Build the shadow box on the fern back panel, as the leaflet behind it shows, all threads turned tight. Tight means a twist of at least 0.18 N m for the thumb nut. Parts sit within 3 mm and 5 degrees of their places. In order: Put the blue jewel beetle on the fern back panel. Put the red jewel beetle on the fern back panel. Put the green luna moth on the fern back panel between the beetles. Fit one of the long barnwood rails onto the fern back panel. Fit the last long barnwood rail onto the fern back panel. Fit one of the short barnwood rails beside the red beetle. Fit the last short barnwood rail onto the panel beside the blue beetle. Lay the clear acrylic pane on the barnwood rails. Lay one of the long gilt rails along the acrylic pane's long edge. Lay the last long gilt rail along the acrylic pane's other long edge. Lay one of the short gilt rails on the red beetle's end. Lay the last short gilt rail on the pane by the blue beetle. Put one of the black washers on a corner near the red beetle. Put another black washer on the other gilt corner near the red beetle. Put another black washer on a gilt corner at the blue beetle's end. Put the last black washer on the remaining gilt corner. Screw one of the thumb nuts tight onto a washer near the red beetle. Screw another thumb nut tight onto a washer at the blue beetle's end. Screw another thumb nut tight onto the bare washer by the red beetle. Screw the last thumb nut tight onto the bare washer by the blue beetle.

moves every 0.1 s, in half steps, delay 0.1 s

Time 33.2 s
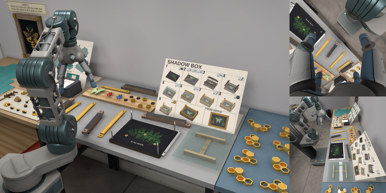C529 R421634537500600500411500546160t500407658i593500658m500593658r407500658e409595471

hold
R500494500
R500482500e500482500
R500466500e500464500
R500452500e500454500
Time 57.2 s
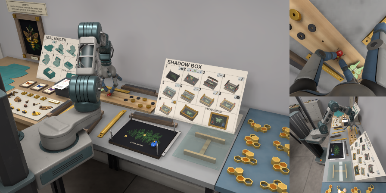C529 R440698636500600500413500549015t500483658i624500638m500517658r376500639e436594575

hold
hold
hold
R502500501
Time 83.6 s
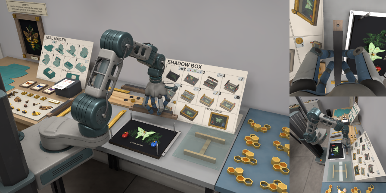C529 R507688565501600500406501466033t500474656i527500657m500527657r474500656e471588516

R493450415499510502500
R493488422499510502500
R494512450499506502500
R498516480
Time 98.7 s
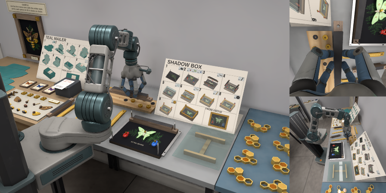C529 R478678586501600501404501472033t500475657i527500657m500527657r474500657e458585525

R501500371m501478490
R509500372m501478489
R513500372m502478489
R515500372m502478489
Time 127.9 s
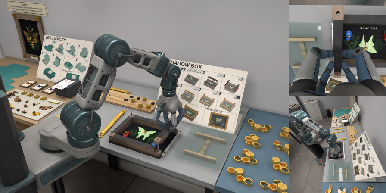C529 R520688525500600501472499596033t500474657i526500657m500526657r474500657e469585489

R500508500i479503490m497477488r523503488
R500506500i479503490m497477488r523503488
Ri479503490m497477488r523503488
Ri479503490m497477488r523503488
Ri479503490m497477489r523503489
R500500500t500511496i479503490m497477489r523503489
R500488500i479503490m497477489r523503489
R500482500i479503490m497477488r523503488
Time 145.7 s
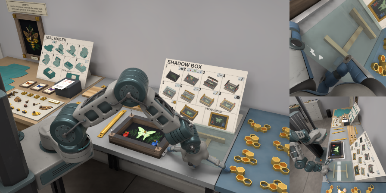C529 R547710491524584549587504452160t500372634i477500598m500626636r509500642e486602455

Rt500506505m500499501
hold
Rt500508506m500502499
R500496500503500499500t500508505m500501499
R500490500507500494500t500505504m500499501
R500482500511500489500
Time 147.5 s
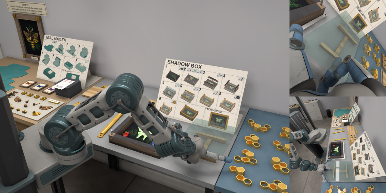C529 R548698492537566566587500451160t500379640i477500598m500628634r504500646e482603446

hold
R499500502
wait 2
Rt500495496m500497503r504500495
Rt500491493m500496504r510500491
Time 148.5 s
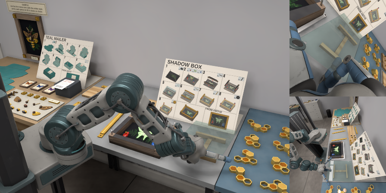C529 R548698492537566566587500451160t500369631i477500597m500626636r504500647e482602446

Rt500508508i499500504m500497503
hold
hold
R502498501 B499500500
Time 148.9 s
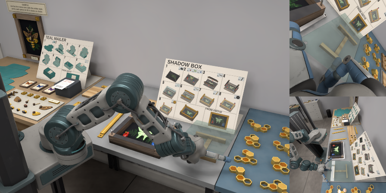C529 R548698492537566566587500451160t500374636i476500598m500626636r503500647e482602446

R506498507 B497500500
R511500511 B493500500
R514500514503500499500 B490500499
R516498515 B488500497
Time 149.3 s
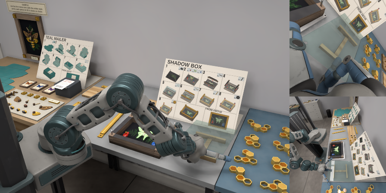C529 R548699494536566566588500452160t500374636i476500599m500626636r503500647e482603446

R517498511 B488500496
R515498510 B488500496
R513498510 B490500496
R507500509 B494500497
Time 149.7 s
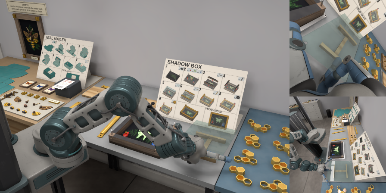C529 R548698492536565566588500452160t500374636i476500599m500626636r503500647e481604444

R504500506
R501500507
R500498506
R499498508
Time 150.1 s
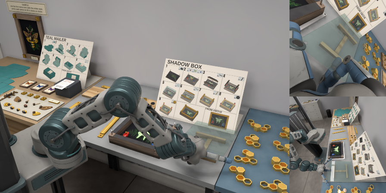C529 R548699491537565566587500451160t500374636i476500599m500626636r503500647e480604443

R500498506500498500500
hold
hold
R499498497
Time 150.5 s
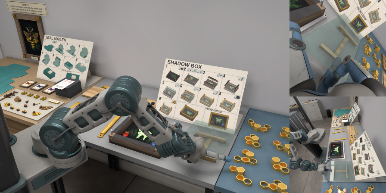C529 R548699493536566566588500452160t500374636i476500599m500626636r503500647e480604444

R499498497
R500498496
hold
R499500502
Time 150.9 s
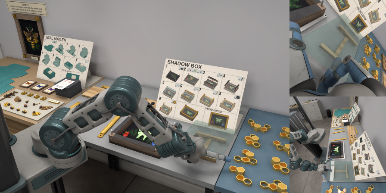C529 R548698493536566566588500452160t500374636i476500599m500626636r503500647e480604444

Re512490507
Re521486511
Re520488510
R500498500e517488511
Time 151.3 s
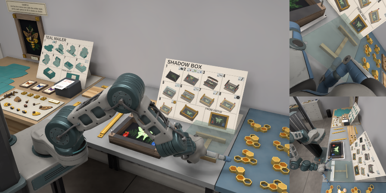C529 R548699493536566566588500452160t500374636i476500599m500626636r503500647e483602445

Re514490512
hold
Re512494513
hold
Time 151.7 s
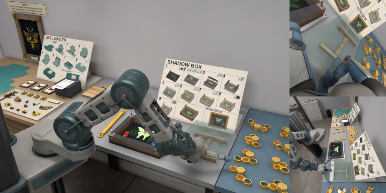C529 R548698493536566566588500452160t500374636i476500599m500626636r503500647e485601448

Re508496518
hold
Rt500501501i501500499m500498501e503500519
Rt500504503i502500498
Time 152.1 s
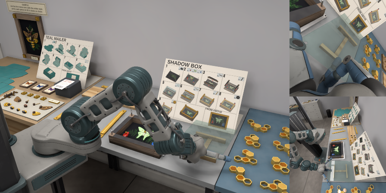C529 R548698493536566566588500452160t500374636i476500599m500626636r503500647e487600452

Rt500506504m500498502e498504521
Rt500507505i502500499m500497503
Rt500507505i500500501m500498502e495510522
Rt500502501i499500501e492510525
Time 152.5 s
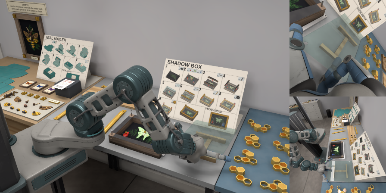C529 R548698493536566566588500452160t500379640i478500597m500626636r503500647e487600455

Re490512524
Re489512521
Re490516520
Re487518523
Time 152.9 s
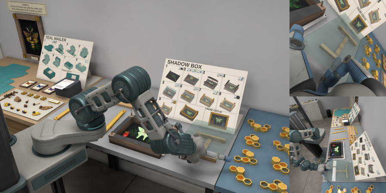C529 R548698493536566566588500452160t500381641i477500598m500626636r503500647e486603460

Re487522523
Re485522522
Re485524520
Re486526518
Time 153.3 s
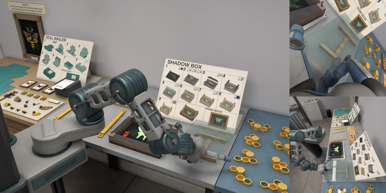C529 R548698493536566566588500452160t500381641i477500598m500626636r503500647e483607465

R498488499503500499500
R497468497505500498500e489500500
R497442492508498497500
R494422493509498493500
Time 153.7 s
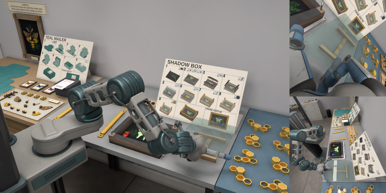C529 R547694492536564568588501452160t500381641i477500598m500626636r503500647e480609467

R480424501511504494500
R459440511509516495500
R443464524505524498500
R436484530503526499500
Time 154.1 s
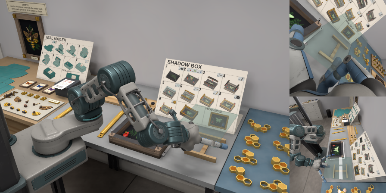C529 R542680493543559568584500446160t500381641i477500598m500626636r503500647e473601469

R439498527502526501500
R441500528500526500500
R442500532500526500500
R442500532502526501500
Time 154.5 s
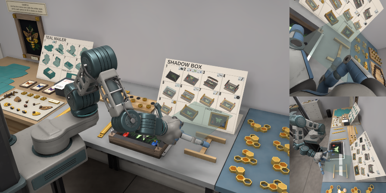C529 R529679499556559558572500430160t500381641i477500598m500626636r503500647e459591480

R444500531502526501500
R446498532500526500500e437478554
R445498534500526500500
R444498536500528500500e440480553
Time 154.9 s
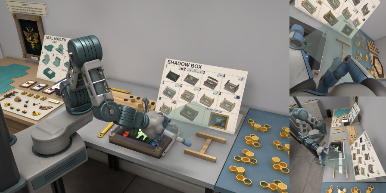C529 R518679506567559546557500417160t500381641i477500598m500626636r503500647e446585491

R449500535502528501500e437482554
R448500537502526501500e435486554
R448500537500526500500e435486554
R452500534500528500500e430488556
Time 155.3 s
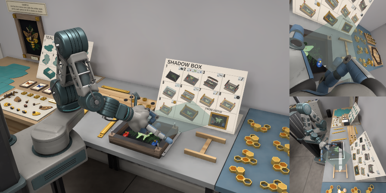C529 R507679513574559532538501408160t500381641i477500598m500626636r503500647e432581502

R453500537500528500500e423490557
R452500539500526500500e417490555
R454500538500526500500e418488553
R457500537500528500500e422488553
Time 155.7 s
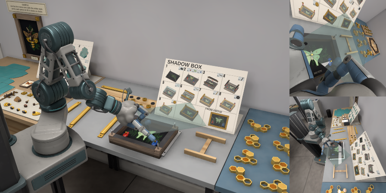C529 R496680520579560516519501402160t500381641i477500598m500626636r503500647e417579514

R458498539498528499500e429490553
R460496540498528499500e441494554
R463496539498528499500e460500555
R465496538498528499500e477506557
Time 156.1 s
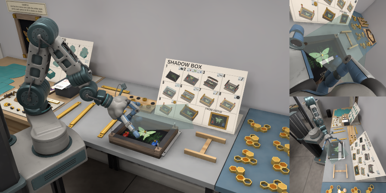C529 R487680528580560500499501400160t500381641i477500598m500626636r503500647e402577524

R465494538499528497500e481516557
R465494538499530497500e478520554
R465496538499530497500e476526549
R467496538496530498500e477526545
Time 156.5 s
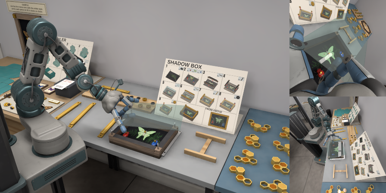C529 R480679535579560484479502402160t500381641i477500598m500626636r503500647e397579535

R468502537498528499500e484530550
R468508537498528499500e490528552
R473526530498524499500e501538556
R483548521499516497500
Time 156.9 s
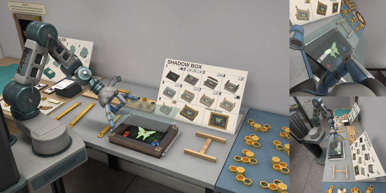C529 R473680542574559468460501408160t500381641i477500598m500626636r503500647e393584544

R492558510499508497500
R497552503
R497534501
R500514500
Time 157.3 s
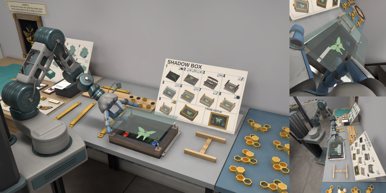C529 R471691544573559464455501411160t500381641i477500598m500626636r503500647e396593554

hold
hold
hold
R499500497498500499500
hold
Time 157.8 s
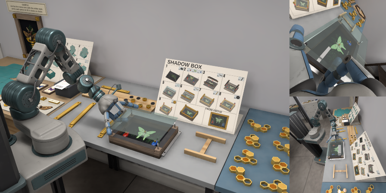C529 R471692544573559464455501411160t500381641i477500598m500626636r503500647e397594555

R499502502502500501500
R501506503504500502500
R501510503504500502500
R499512502
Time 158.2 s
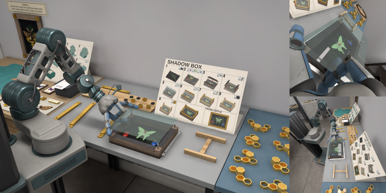C529 R471693545572560465455502411160t500381641i477500598m500626636r503500647e397594555

R500512500503500499500
R500512500
R500508500
hold
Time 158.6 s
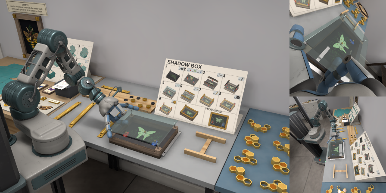C529 R471696545572561466455503411160t500381641i477500598m500626636r503500647e398596556

Rt500492493m500499501
Rm500498502
Rt500492494m500497503
R498502499500500504500t500492493m500496503
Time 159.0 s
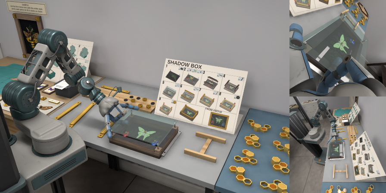C529 R471696545572561466455503411160t500378639i477500598m500626636r504500647e399596556

R500502500501502507500t500493493
R500500500504504512500t500498498
R499500502506504517500t500505505m500502499
R500500500507502520500t500508507m500504497
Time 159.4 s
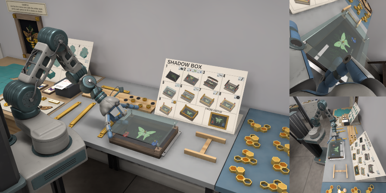C529 R471697545566567466453502412160t500370632i477500598m500623638r506500645e400594554

R500500500509502521500t500507506m500504496
R501502498510504519500t500507505m500500499r509500492
R501502498510502519500t500508505m500500499
R501504498510502519500t500504503m500499501
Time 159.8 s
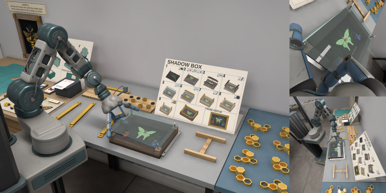C529 R470698545555578470452500412160t500379639i477500598m500628634r506500644e402588549

R501502498510502517500
R503502499509502515500
R503502499506500511500t500493495m500496503
Rt500492493m500497503r508500493
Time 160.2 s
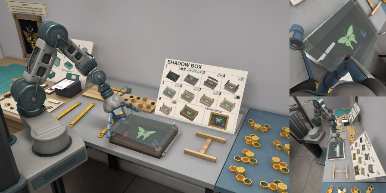C529 R470699545545586475452500412160t500380640i477500598m500628634r508500643e404585544

Rt500491492m500497503r508500493
Rt500494494m500496504r508500493
Rt500497497m500496503r508500493
Rt500502502m500497502r493500507
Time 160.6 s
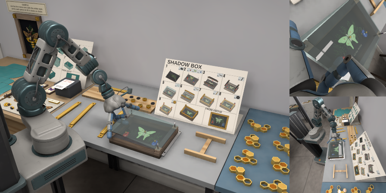C529 R470699545544586476452500412160t500369631i477500598m500626636r509500641e405585544

Rt500504504m500497502r490500508
Rt500508507m500499501r487500510
Rt500504504m500503498r486500509
Rt500501501m500504497
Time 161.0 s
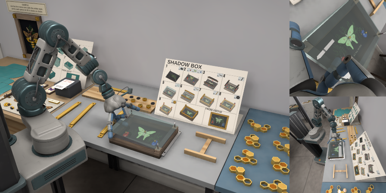C529 R471699545544586476452500412160t500375637i477500598m500623638r501500649e405585544

Rt500498498r492500506
Rr495500505
Rr497500503
Rr498500503
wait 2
R490504504r495500504
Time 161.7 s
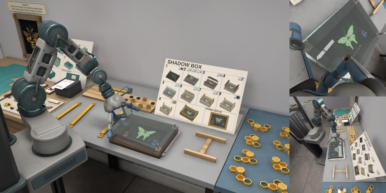C529 R470698545544586476452500412160t500376637i477500598m500626636r500500651e405584544

R479506509r494500505
R473506513r492500506
R470506516r488500507
R470508516r486500508
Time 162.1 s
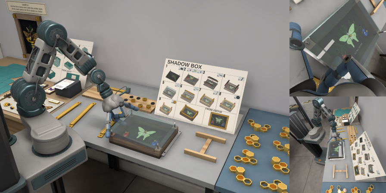C529 R468698546545586476452500412160t500376637i477500598m500626636r503500650e403584544

R472508515r486500508
R474510515
R475512514
R476514512
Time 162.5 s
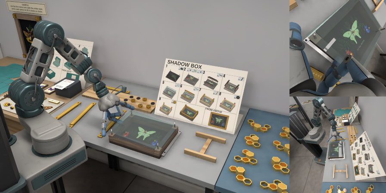C529 R462699550545586476452501412160t500376637i478500598m500626636r504500649e399584545

R474514511r486500509
R471510514r486500509
R470500516r490500505
R472478515r502500498
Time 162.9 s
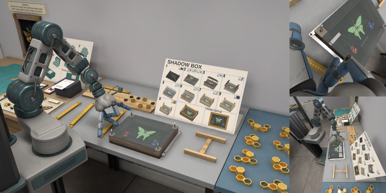C529 R458701552544586476452500412160t500376637i477500598m500626636r494500656e397585547

R475460514r506500496
R480452511
R488456508r504500497
R496474505
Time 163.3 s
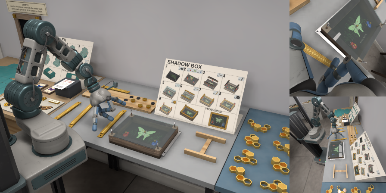C529 R452694555544586476452500412160t500376637i477500598m500626636r496500653e391582543

R500490500
hold
R500500500
Rt500514510i511500525m500475516r480500507
